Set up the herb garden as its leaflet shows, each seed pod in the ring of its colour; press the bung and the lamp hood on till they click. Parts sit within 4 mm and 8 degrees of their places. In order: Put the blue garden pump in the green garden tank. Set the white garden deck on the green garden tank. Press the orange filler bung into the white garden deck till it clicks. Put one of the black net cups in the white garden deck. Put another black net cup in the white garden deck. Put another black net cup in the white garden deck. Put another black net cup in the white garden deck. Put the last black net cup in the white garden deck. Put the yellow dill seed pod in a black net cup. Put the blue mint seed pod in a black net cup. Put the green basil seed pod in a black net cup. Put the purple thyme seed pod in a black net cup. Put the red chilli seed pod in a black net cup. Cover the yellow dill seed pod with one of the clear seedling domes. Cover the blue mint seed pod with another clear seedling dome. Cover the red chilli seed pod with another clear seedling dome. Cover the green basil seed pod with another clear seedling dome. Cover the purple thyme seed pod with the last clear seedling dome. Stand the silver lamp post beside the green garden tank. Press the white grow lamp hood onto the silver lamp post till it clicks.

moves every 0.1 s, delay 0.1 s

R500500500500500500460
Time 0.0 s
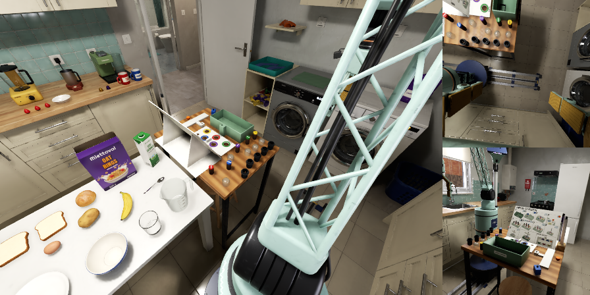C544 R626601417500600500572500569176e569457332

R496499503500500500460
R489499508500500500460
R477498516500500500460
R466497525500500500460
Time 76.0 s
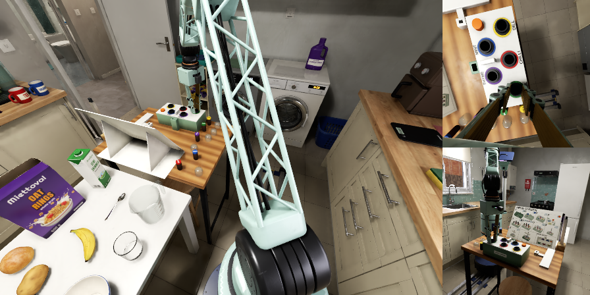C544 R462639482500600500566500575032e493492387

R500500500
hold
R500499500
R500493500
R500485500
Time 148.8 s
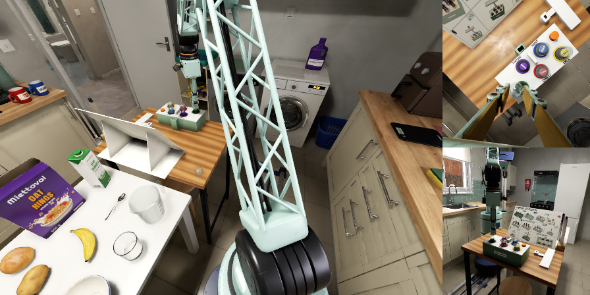C544 R462628478500600497468502595039e494486381

R500515505
R501508501
R501504500
hold
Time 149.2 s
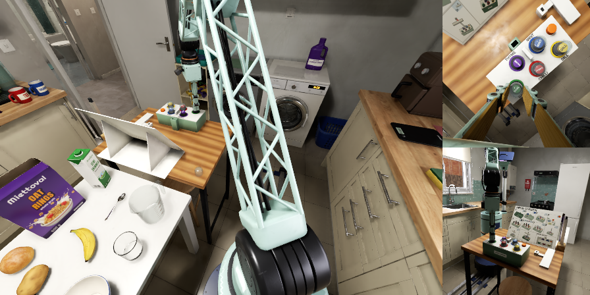C544 R462634481500600500468500595039e493490385

hold
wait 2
R499501500
R499502500
R500504500
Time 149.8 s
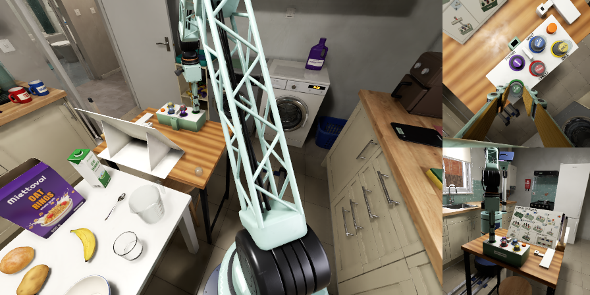C544 R462634482500600500468500595039e493490385

R500505500
R500506500
R500505500
R500504500
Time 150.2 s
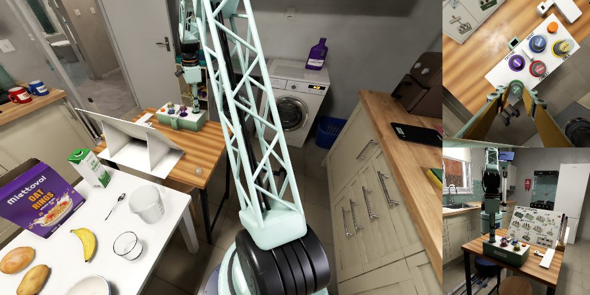C544 R462636482500600500468500595039e493490385

hold
hold
hold
R500501500500500500512
hold
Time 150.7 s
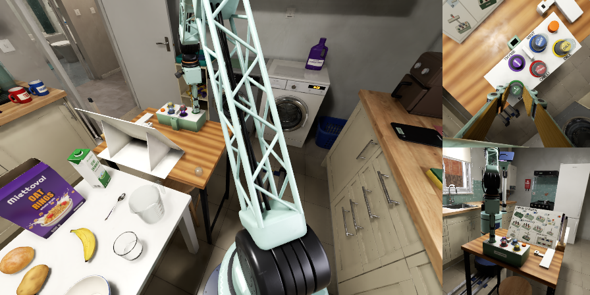C544 R462637482500600500468500595039e493491386

hold
hold
hold
hold
R500495500
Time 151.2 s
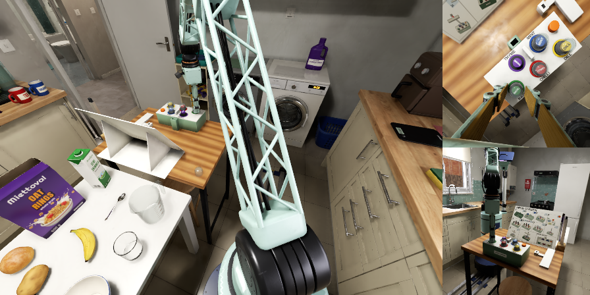C544 R462637482500600500468500595052e493491386

R500487500
R500476500
R500468500
R501467491
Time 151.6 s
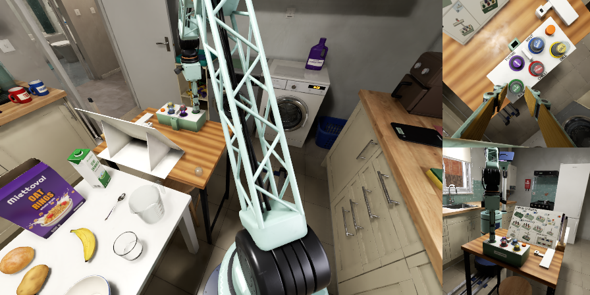C544 R462630482500600500468500595052e494489384

R503474475
R505483457
R507490443
R508495434
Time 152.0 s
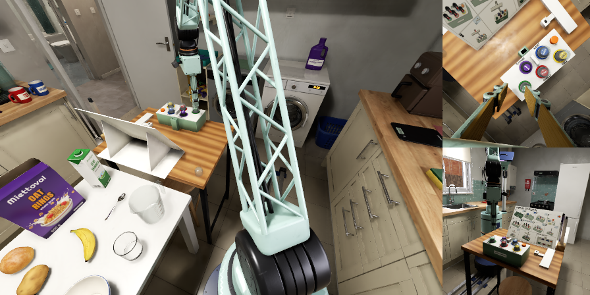C544 R464620469499600501468499595052e496479373

R508499432
R509503432
R509506431
R508508432
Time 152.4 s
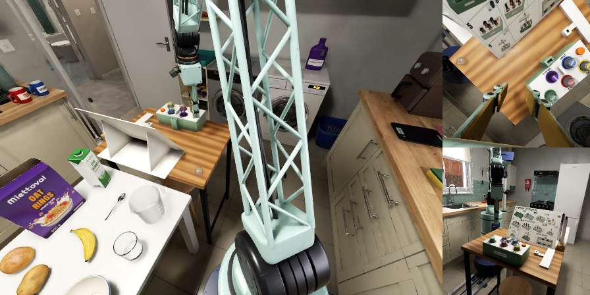C544 R467620440499600502468497595052e500464353

R508510432
R508512433
R508515433
R508518434
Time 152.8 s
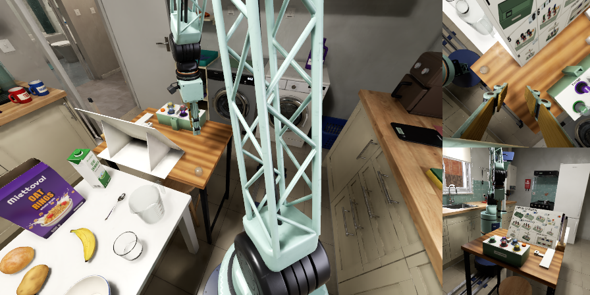C544 R470625411499600503468497595052e502455336

R508522436
R507526443
R506529452
R504530466
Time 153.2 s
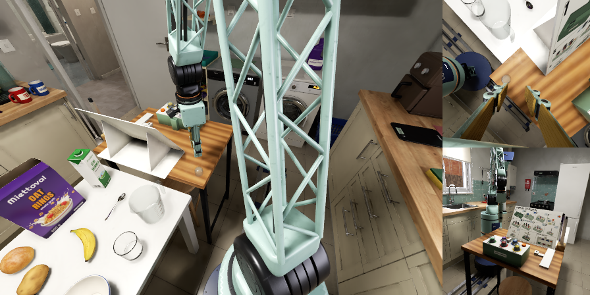C544 R473635385500600502468498595052e503451326

R502530480
R501525491
R501517497
R500508499
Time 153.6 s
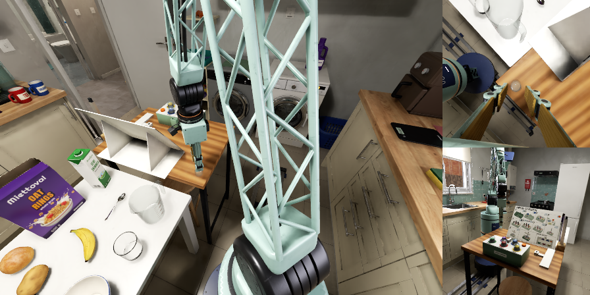C544 R474647377500600501468499595052e498454332

R500503500
R500501500
hold
hold
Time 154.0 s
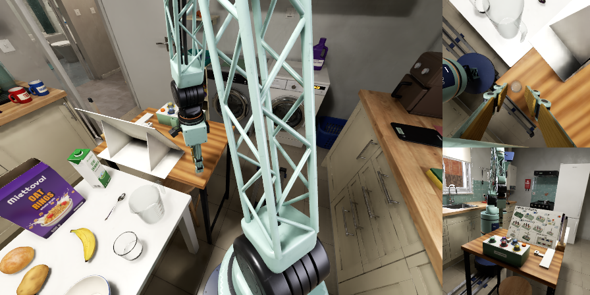C544 R474648377500600500468500595052e497456334

R500507500
R500514500
R500520500
R501520499
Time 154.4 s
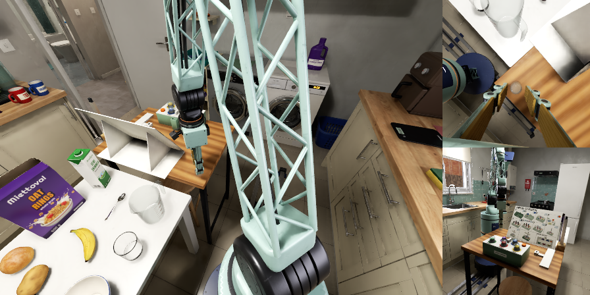C544 R474652377500600500468500595052e495457337

R500516500
R500510500
R500504500
hold
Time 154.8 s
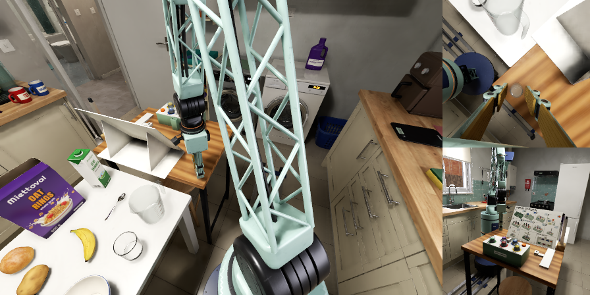C544 R474658377500600500468500595052e492461344

hold
R500500500500500500484
hold
hold
hold
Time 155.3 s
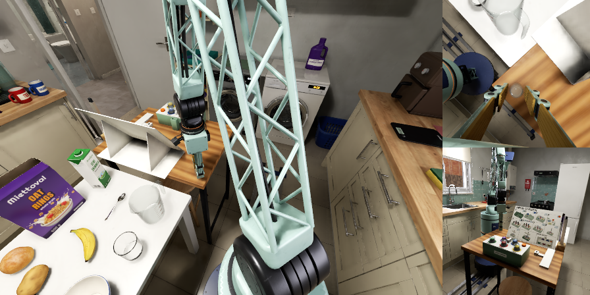C544 R474658377500600500468500595044e492462345

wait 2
R500499500
R499492501
R499483503
R497471510500503500500
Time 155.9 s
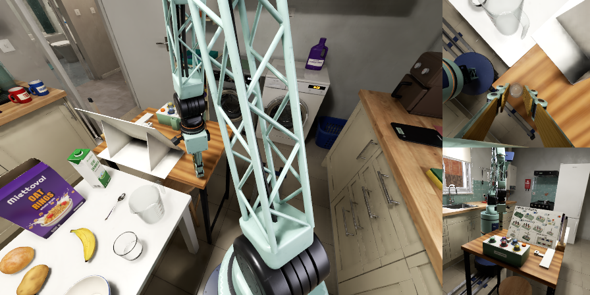C544 R474657377500600500468500595039e492461343

R494463520500506500500
R489461535499509500500
R485464548499512500500
R482470556499514499500
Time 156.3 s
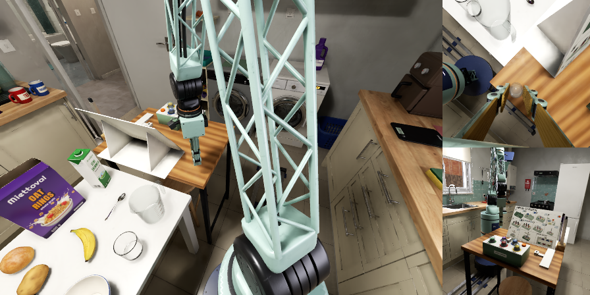C544 R471642386499600500475499597039e498455334

R481475559500515499500
R480481562502516500500
R481485563502516500500
R480488564502516500500
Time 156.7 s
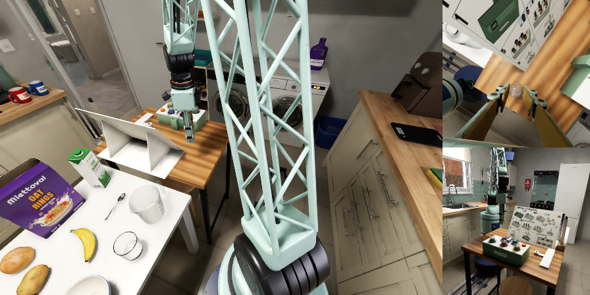C544 R464631410500600498497502600039e497458341

R480491564502517500500
R480493564503517501500
R480496565503517501500
R479499564503516501500
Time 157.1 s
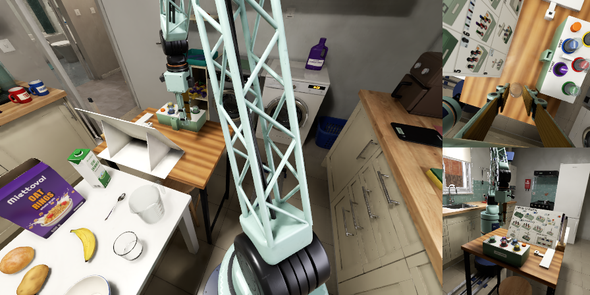C544 R456625437501600498522502598039e492467355

R480503562502516501500
R482506556503514501500
R485511548503512501500
R489516534503509501500
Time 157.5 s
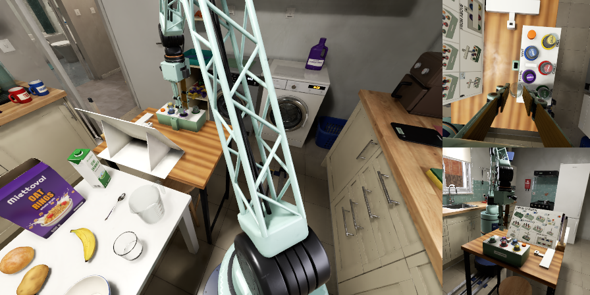C544 R448626463500600497543502590039e487481372

R494520522503506501500
R497517510
R499512503
R500506500
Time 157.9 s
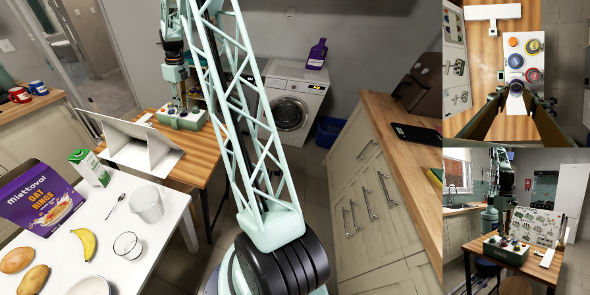C544 R444632473500600499551501586039e484489380

hold
hold
hold
R500501500
R500502500
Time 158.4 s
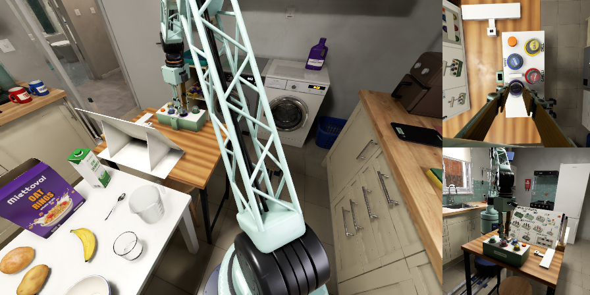C544 R444634474499600500551500586039e484489380

R500504500
R500505500
R500505500
R500505500
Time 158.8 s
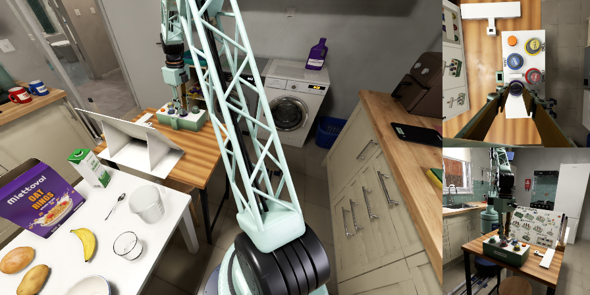C544 R444635474499600500551500586039e484489381

R500504500
R500503500
hold
hold
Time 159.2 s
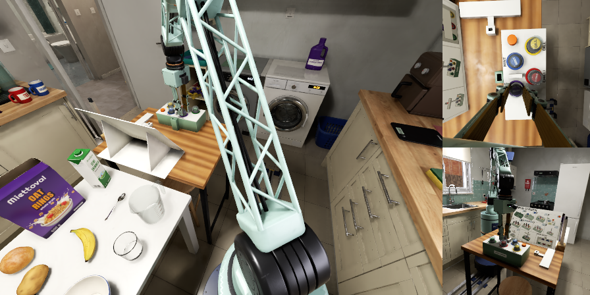C544 R444637473499600500551500586039e484490381

R500501500500500500512
hold
hold
hold
hold
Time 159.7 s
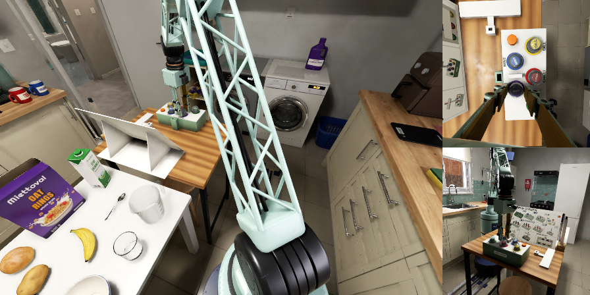C544 R444637473499600500551500586052e484490381

hold
R500495500
R500487500
R499473500500501500500
R496460499500502500500
